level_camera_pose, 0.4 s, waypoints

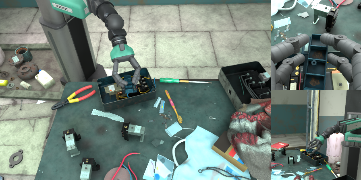R -56 680 577, 21 53 -82, -97 0 -25, 15, tips 18 -17 145, 18 14 144, -18 24 147, -18 -26 147. Camera 1621, -4 78 62, 100 4 0
R486670394521553418403500475015t500500500i500500500m500500500r500500500

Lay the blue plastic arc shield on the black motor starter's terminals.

R492674405524561424405500469015t500499500m500491498r500511497
